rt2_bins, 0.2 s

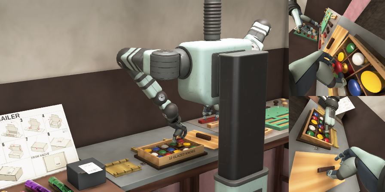R 325 -268 911, 0 0 -100, 62 79 0, 23, tips 13 14 105, 13 64 105, 6 37 62, -8 34 56. L 316 -54 838, 19 6 -98, -26 97 1, 19, tips 13 -18 91, 14 -60 92, 5 -38 53, -8 -36 47. Base. Camera -992 1035 1451, 80 -55 -22, -57 -82 -3

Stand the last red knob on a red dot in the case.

0 128 128 128 128 128 128 181 128 128 128 128 128 128 128 128 128 128 128 128 128 128 118 129 128 128 244 128 128 128 128 128 128 128 128 128 128 128 128 128 128 128
